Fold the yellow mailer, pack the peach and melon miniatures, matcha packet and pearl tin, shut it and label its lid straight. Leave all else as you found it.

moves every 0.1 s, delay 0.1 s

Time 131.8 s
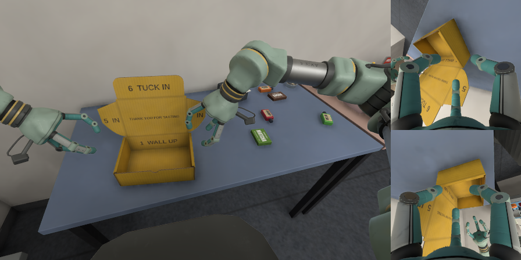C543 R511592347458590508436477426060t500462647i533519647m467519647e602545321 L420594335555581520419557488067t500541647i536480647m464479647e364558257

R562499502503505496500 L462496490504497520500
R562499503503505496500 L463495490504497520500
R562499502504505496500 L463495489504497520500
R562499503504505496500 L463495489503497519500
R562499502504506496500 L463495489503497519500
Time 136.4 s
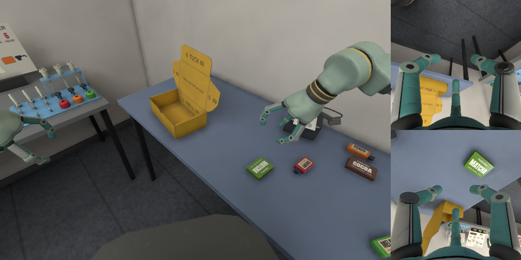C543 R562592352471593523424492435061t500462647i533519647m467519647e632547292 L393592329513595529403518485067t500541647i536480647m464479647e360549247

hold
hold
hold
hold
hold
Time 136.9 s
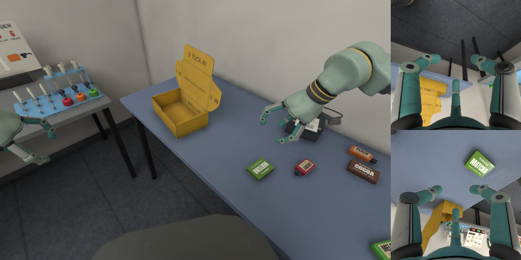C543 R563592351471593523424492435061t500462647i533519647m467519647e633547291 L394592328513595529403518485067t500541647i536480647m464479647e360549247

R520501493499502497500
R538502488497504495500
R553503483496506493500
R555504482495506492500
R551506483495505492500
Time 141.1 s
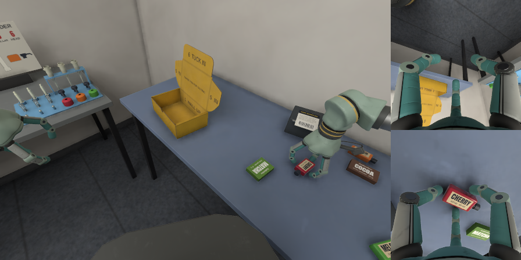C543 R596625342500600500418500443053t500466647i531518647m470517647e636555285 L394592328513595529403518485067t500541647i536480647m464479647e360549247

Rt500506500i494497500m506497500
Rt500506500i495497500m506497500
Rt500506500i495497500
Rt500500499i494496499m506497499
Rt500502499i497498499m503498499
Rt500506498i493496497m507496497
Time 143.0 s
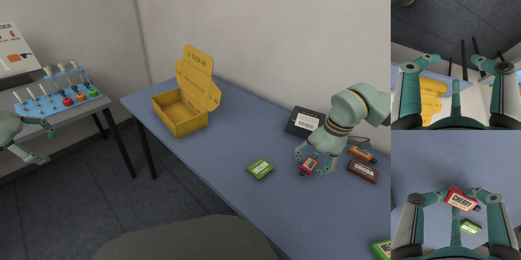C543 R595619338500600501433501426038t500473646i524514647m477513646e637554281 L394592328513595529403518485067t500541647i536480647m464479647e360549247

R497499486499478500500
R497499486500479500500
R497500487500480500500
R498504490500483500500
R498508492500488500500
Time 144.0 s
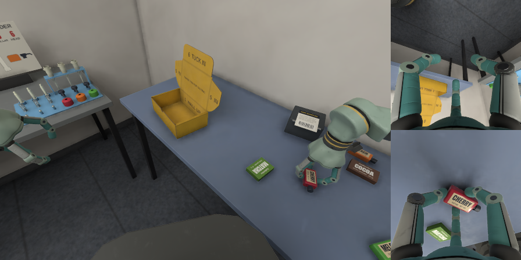C543 R594625332500600500465500406038t500473646i524514647m477513646e639555278 L394592328513595529403518485067t500541647i536480647m464479647e360549247

hold
Rt500506498i490495497m508495497
Rt500502499i497498499m503498499
Rt500499500i501500500m499500500
Rt500498500i502501500m498501500
Rt500497500i503502500m497502500
Rt500496500i503502500m497502500
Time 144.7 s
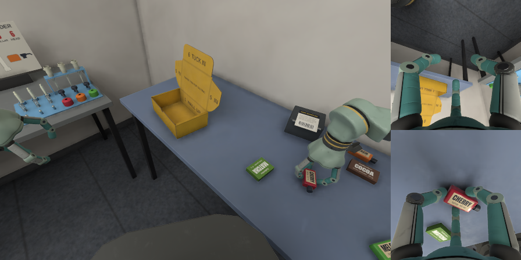C543 R594625332500600500465500406043t500471647i527515647m475514647e639555278 L394592328513595529403518485067t500541647i536480647m464479647e360549247

Rt500489500i509506500m490506500
Rt500485500i512507500m487508500
Rt500487500
hold
hold
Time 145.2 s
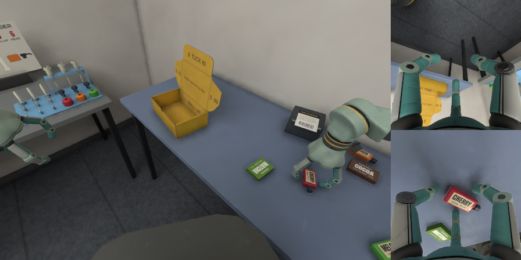C543 R594625332500600500465500406073t500455647i539522647m462522647e639555278 L394592328513595529403518485067t500541647i536480647m464479647e360549247

R500499499
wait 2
R500495499
R500476499502500502500
R501453499504500503500
R502437498509500506500
R504435497512501508500
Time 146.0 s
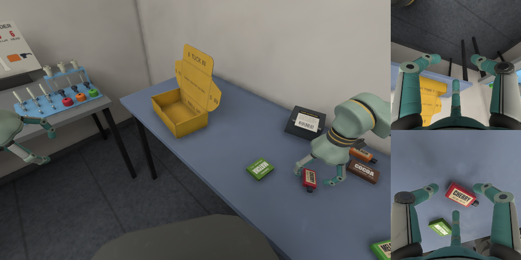C543 R594615332498600503465502406075t500454647i539523647m461523647e640553274 L394592328513595529403518485067t500541647i536480647m464479647e360549247

R513445496513502508500
R526458495510504506500e508506468 Le500500502
R542475495506506503500e506508468
R555487495502508500500e504509472
R563495494500509498500e503507475
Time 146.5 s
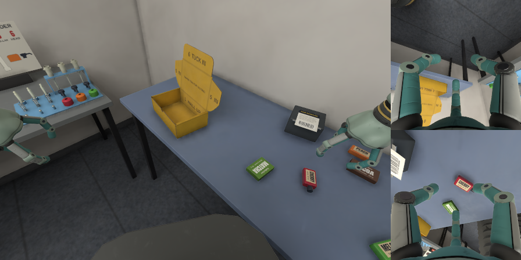C543 R604595331489598519459513410075t500454647i539523647m461523647e644555259 L394591329513595529403518485067t500541647i536480647m464479647e360548248

R566498493499510497500e502506480
R566499493498510497500
R566500493498510497500
R566499494498510497500
R567499494499510497500
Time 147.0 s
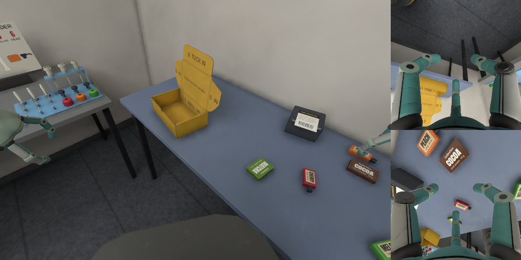C543 R634595329495598518447513416075t500454647i539523647m461523647e645557251 L394592329513595529403518485067t500541647i536480647m464479647e360549248

R567498494499510496500e500497500
R566499493499510496500e500498505
R565498493499510496500e500497509
R564500494499510497500e499496514
R560504495497509498500
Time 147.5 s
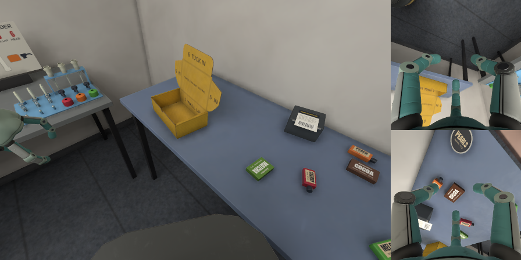C543 R664595327502599516435514425075t500454647i539523647m461523647e645555252 L394592329513595529403518485067t500541647i536480647m464479647e360549248

R552512496494508499500
R537526497490506501500
R522537499487504503500
R510530500490502503500
hold
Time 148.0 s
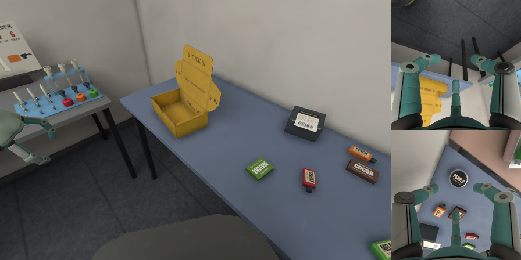C543 R682606325501600503428503431075t500454647i539523647m461523647e642553267 L394592329513595529403518485067t500541647i536480647m464479647e360549248

R500501498499500500500
hold
hold
hold
hold
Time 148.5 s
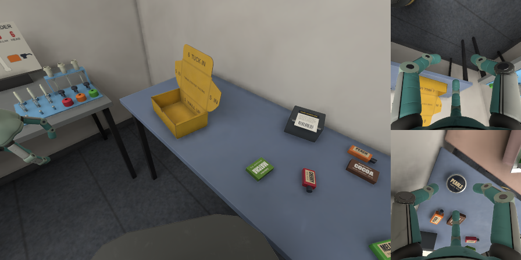C543 R683608325500600500428501431075t500454647i539523647m461523647e642553268 L394592329513595529403518485067t500541647i536480647m464479647e360549248

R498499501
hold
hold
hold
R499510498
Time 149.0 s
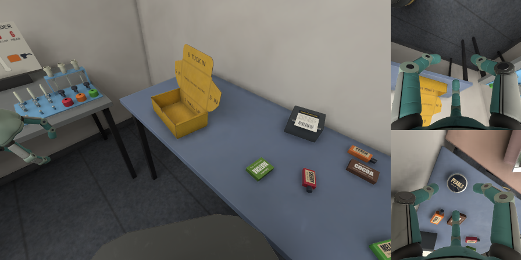C543 R683608326500600500428501431075t500454647i539523647m461523647e642553268 L394592329513595529403518485067t500541647i536480647m464479647e360549247

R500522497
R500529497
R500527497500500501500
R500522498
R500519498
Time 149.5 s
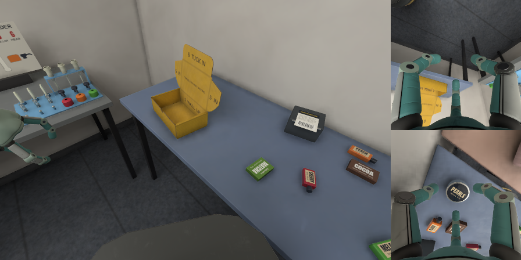C543 R683619325499600500428500431075t500454647i539523647m461523647e642554268 L394592329513595529403518485067t500541647i536480647m464479647e360549247

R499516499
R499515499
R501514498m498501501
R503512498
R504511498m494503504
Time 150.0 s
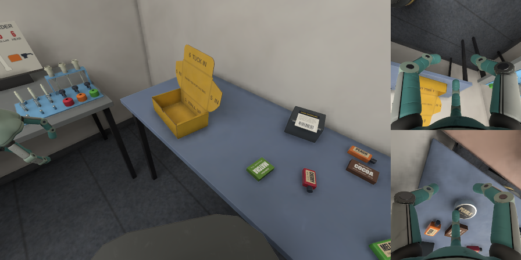C543 R683623326497600502427499431072t500454647i539523647m464520643e643555270 L394593329513595529403518485067t500541647i536480647m464479647e361549248

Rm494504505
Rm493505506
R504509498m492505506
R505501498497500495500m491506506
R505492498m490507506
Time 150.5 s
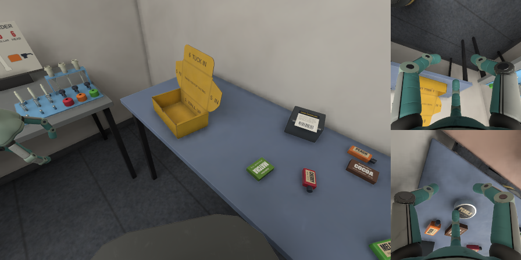C543 R683622326496600502427499431073t500454647i539523647m463520645e643555270 L394592329513595529403518485067t500541647i536480647m464479647e361549248

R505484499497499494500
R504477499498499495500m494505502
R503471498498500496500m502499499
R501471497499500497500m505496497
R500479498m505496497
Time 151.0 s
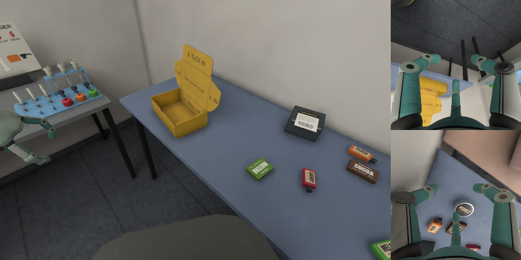C543 R684613325502600498428501431078t500454647i539523647m457525649e642554268 L393592329513595529403518485067t500541647i536480647m464479647e360549247

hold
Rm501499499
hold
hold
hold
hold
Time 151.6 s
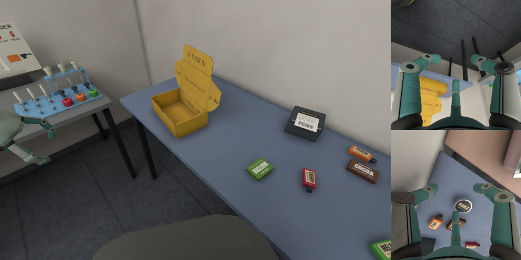C543 R684611325503600498428501431075t500454647i539523647m460523646e642553268 L394592329513595529403518485067t500541647i536480647m464479647e360549247

R499498498
hold
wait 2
R482497498500500501500
R465497497501500502500
R451497496e506505469 Le500500503
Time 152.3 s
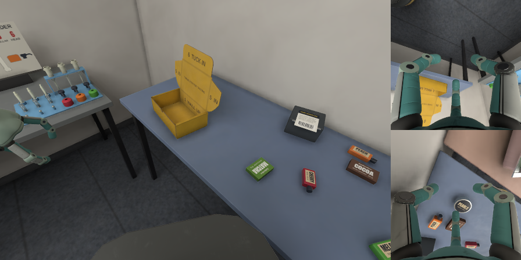C543 R681611324502600498428501431075t500454647i539523647m460523646e643553264 L394592329513595529403518485067t500541647i536480647m464479647e360549247

R451497495502501502500
R465497497
R483498498
R496499499500500501500
hold
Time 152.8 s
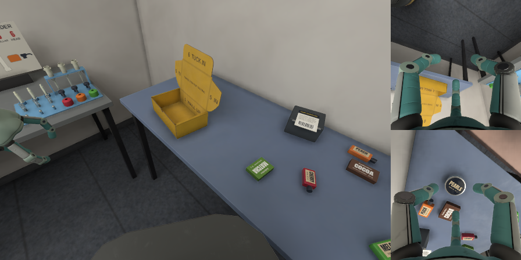C543 R666610323501600500427501431075t500454647i539523647m460523646e644555256 L394592329513595529403518485067t500541647i536480647m464479647e360549248

hold
R499498499
hold
R500505500
R501518500
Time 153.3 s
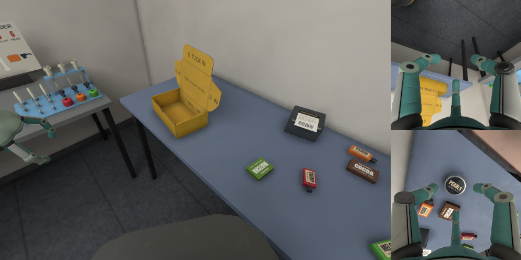C543 R666611323500600500427500431075t500454647i539523647m460523646e644555256 L394592329513595529403518485067t500541647i536480647m464479647e360549248

R501527500
R500528499
R500524499
R499521499
R499516499
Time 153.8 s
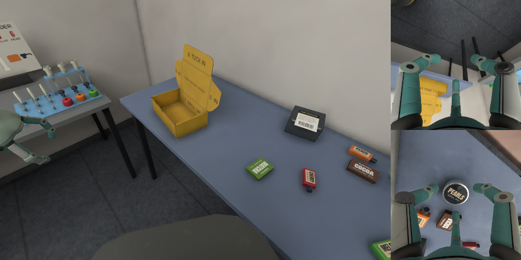C543 R667623323500600500427500431075t500454647i539523647m460523646e644556257 L394592329513595529403518485067t500541647i536480647m464479647e360549247

hold
R500502499
hold
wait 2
Rt500505500i495497499m504498500
hold
